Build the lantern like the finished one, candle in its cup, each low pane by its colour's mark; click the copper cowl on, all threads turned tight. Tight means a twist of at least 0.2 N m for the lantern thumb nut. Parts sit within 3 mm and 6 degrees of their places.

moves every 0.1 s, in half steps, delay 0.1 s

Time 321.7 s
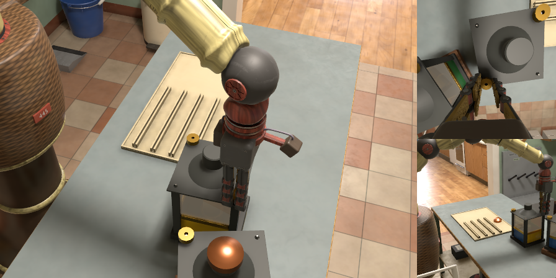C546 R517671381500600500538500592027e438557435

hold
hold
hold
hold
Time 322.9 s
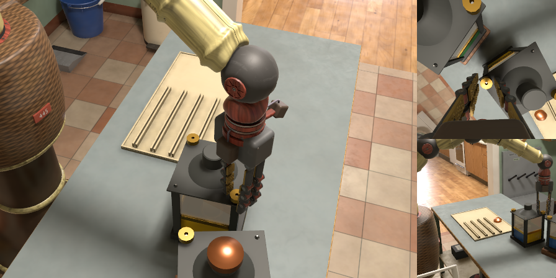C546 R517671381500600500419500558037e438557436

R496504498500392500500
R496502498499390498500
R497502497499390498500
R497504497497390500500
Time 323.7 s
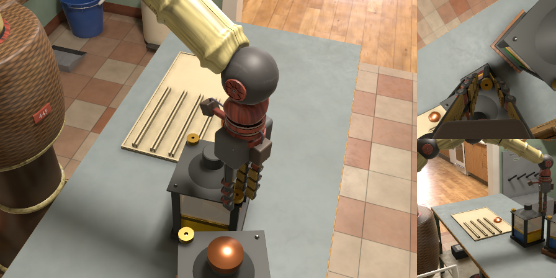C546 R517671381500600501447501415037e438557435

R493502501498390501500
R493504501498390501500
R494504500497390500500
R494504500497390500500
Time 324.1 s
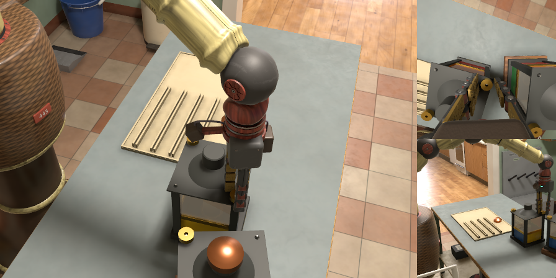C546 R517671381500600501525501403037e438557435

R493504498497390500500
R495504497497390500500
R495504497497390500500
R497504497497390500500
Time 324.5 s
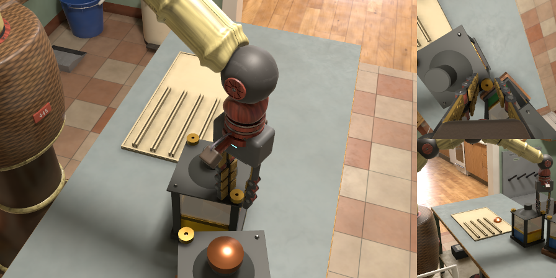C546 R517671381500600501588501452037e438557435

R497504497499390498500
R497502497499390498500
R496502495499390498500
R499502496499398498464
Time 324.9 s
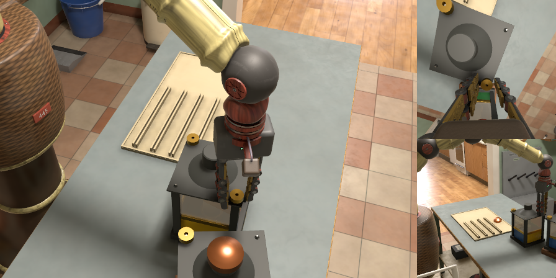C546 R517671381499600500595501531036e438557435

R499502498499436498500
hold
R496504501499496498500
hold
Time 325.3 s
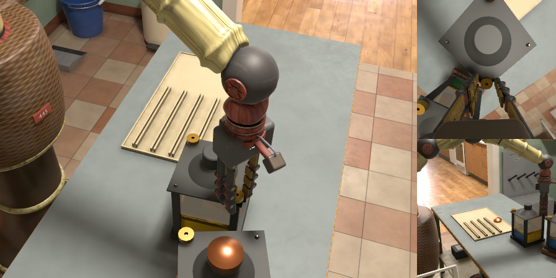C546 R517671381499600500582501557032e438557435

hold
hold
R496502501
hold
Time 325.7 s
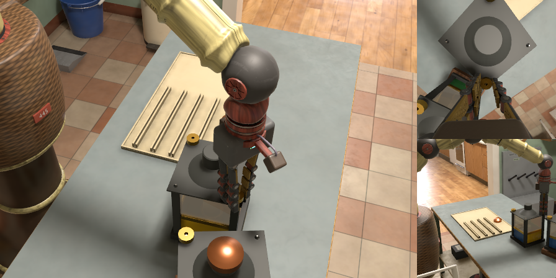C546 R517671381500600500582500557024e438557436

hold
hold
hold
R496502501502544499500
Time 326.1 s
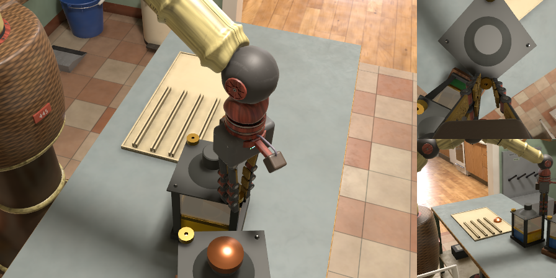C546 R517671381500600500582500557024e438557436

R496502501502588499500
R496502501502604499500
R496502501500606497500
R496502501500606497500
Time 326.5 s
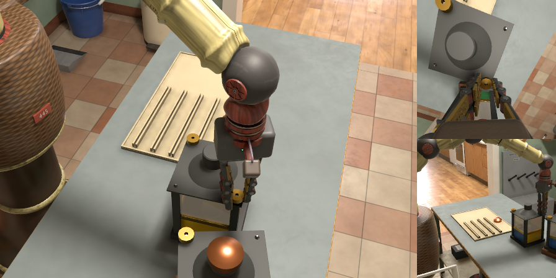C546 R517671381500600500600501492024e438557435

R496502501499608498500
R496502501499608498500
R497502503500606497500
R497502503500606497500
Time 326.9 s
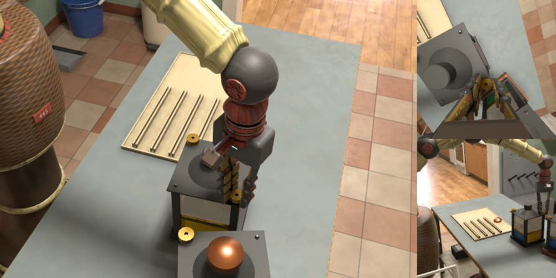C546 R517671381500600500566500425024e438557435

R497502503500606497500
R498502501500606497500
R498502501500608497500
R498502501500608497500
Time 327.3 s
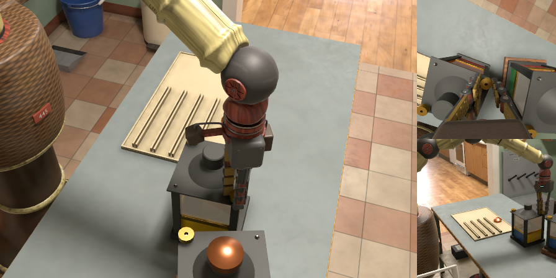C546 R517671381499600500504500400024e438557435

R498502501500606497500
R498502501500606497500
R498502501500606497500
R500502500499606498500
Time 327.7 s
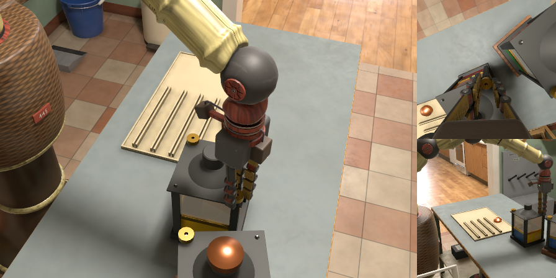C546 R516671381499600500426500432024e438557435

R500502500499608498500
R500502500499608498500
R500502500499606498500
R500502500499606498500
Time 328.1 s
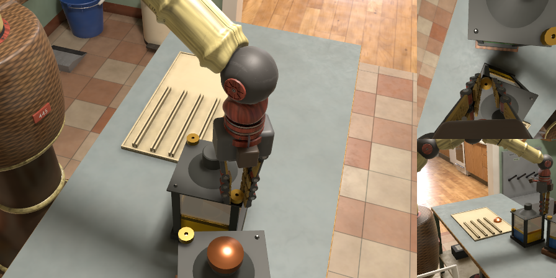C546 R516671381499600500400499503024e438557435

R499502498499606498500
R499502498500606497500
R499502498500606497500
R499502498499608498500
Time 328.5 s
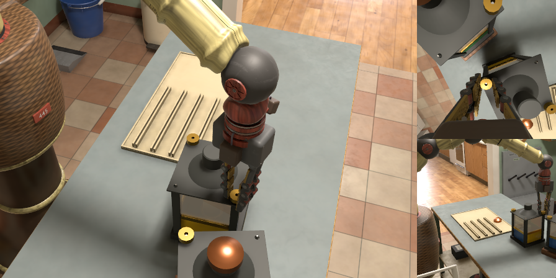C546 R517671381499600501431499572024e438557435

R499502498499600498500
R499502498499564498500
R497502500499526498500
hold
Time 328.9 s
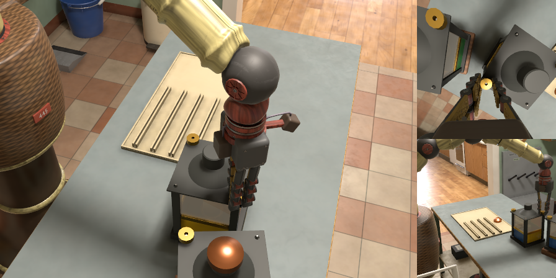C546 R517671381499600501470499595023e438557435

R496502498
R496502498499510498500
R496502498499544498500
R496502498500578500500
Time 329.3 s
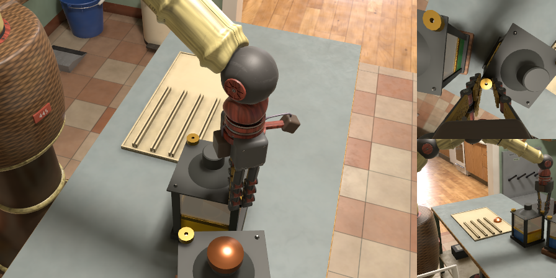C546 R517671381500600500482500598024e438557435

R496502498500594500500
R494502500499592498500
R496502501499562498500
Re513510494
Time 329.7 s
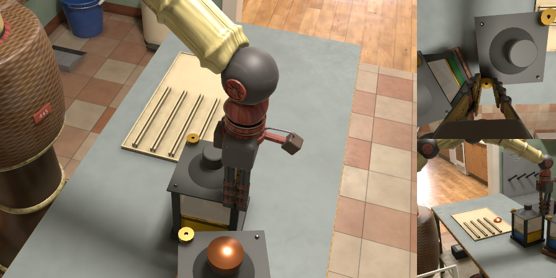C546 R517671381500600500536500593025e438557435

R496502501500512500500
hold
hold
R494502502500506500511
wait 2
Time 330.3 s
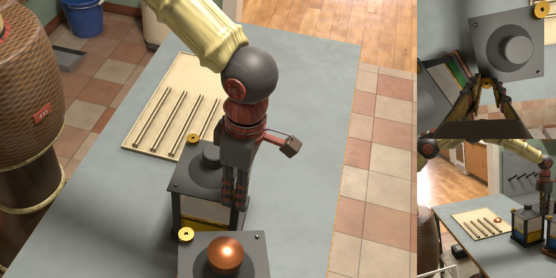C546 R517671381500600500539500592024e438556435

hold
R496502501
hold
hold
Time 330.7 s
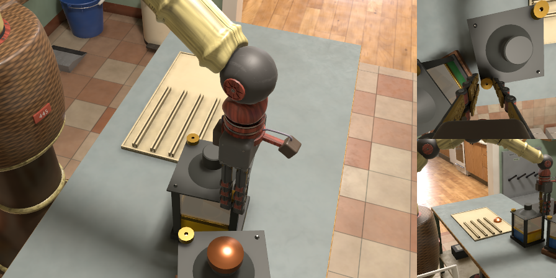C546 R517671381500600500540500592035e438556435

hold
R496484501
R497460503
R498428504
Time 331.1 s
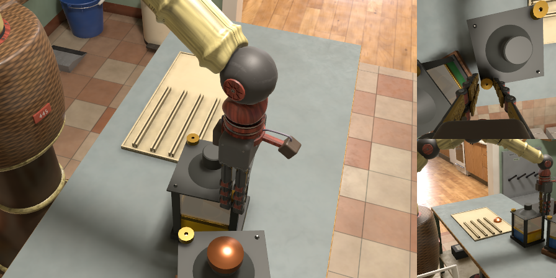C546 R516671381500600500541500591035e438556435

R498408513500498500530
R498406528500494500500
R499418548500492500500
R501448572500488500500
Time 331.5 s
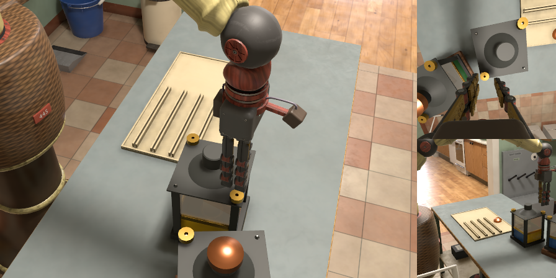C546 R517652385500600500538500592036e433544442

R504478591501484502500
R503510602501480502500
R505528604500480500500
R502538604500480500500
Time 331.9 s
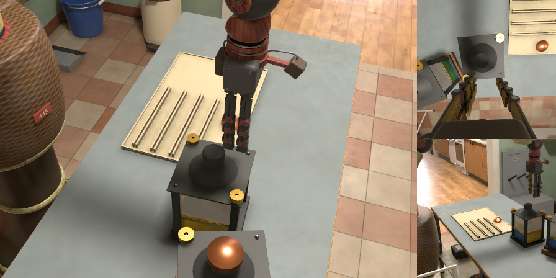C546 R518650405500600500526500597055e432537452

R500538602500482500500
R500542602501482502500
R502542601503480500500
R502544601502480499500
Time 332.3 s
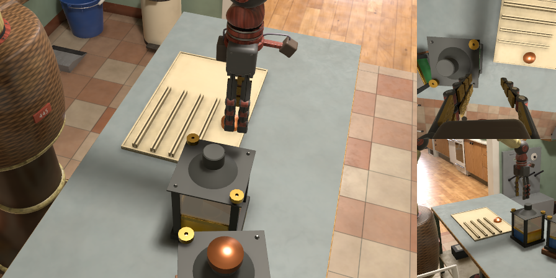C546 R519659427499600499512501599066e434536462

R499542601502480499500
R500540602502482499500
R502542601502482499500
R501548599500482500500
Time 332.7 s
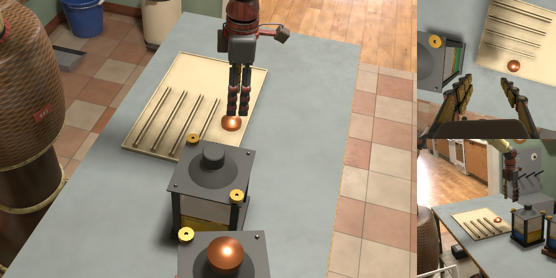C546 R519668447500600499499501600066e436537470

R501554594500482500500
R499568582503484500500
R499578567503488500500
R500582543502492499500
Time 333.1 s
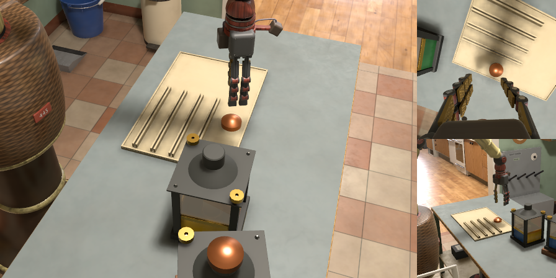C546 R520681467499600499486501599066e441542479

R500578524502494499500
R498558510
R495538504
R497516500500500497500
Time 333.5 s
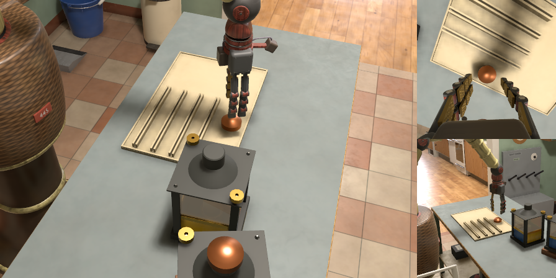C546 R520699474499600500481500598066e448553481

hold
hold
hold
hold
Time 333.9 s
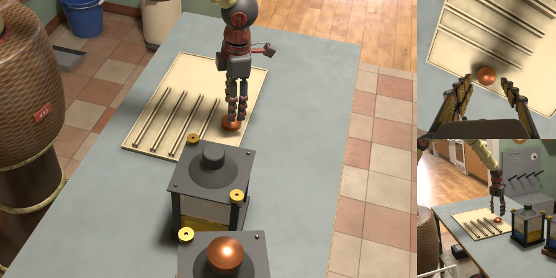C546 R520700474500600500481500598066e449553481

R499496498
R499496496
hold
R497496500
hold
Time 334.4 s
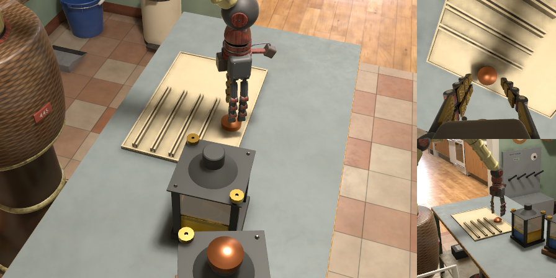C546 R521700474500600500481500598066e449553481

R497496500
R497504500
R496520501
R496534501
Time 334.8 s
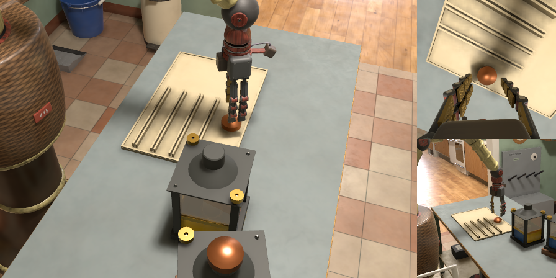C546 R520702474500600500481500598066e449555481

R497538500
R497536500
R494530500
R494518500
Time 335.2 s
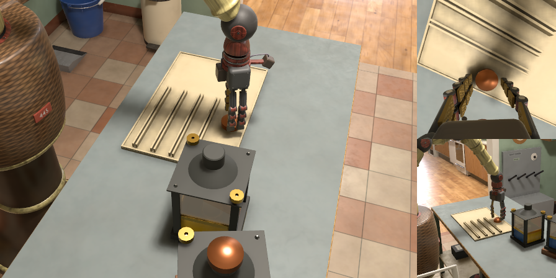C546 R520709474499600500481500598066e452559481

R497506500
hold
R497496500
R497496500500500500460
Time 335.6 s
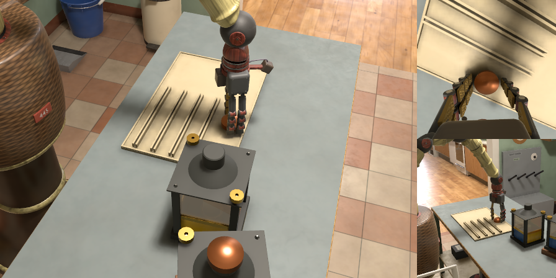C546 R520712474500600500481500598066e453561481

R497496500500500500460
R497496500500500500460
hold
R496496498500500500460
R497498500500500500460
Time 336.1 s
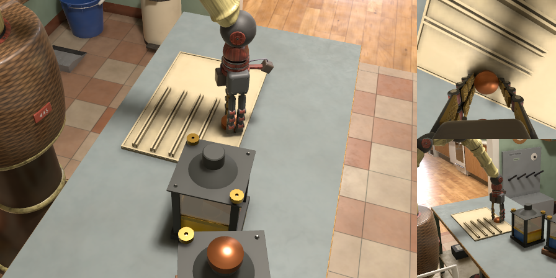C546 R520712474500600500481500598054e453561481

R497498500500500500490
R497498500500500500490
R497498500500500500490
hold
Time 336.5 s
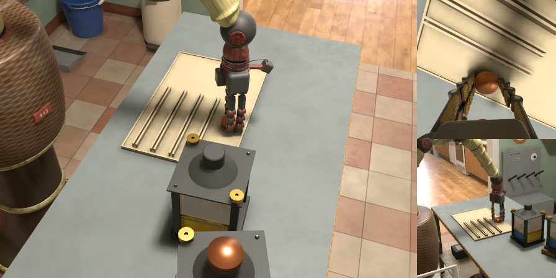C546 R520712474500600500481500598054e453561481

hold
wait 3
R497488500
R497476500
R497458497
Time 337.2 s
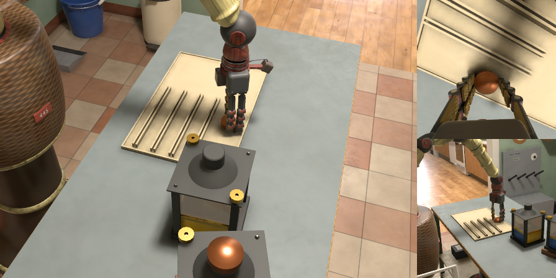C546 R520711474499600500481500598054e452560481

R496442493
R494422484502502499500
R492406472500506500500
R489402454500508500500
